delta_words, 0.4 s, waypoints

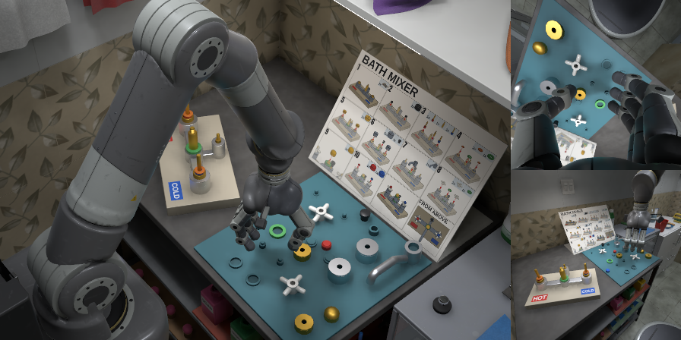R 36 1206 1024, -1 100 0, -95 -1 32, 59, tips 0 -47 176, 30 36 178, 0 36 178, -30 36 178. Base. Camera 1343, 0 71 71, 100 0 0

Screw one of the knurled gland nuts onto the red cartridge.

R right 58 down 23 near 110 ccw 4 close 12t500509500i500497499m500497500r500496499 B500500500
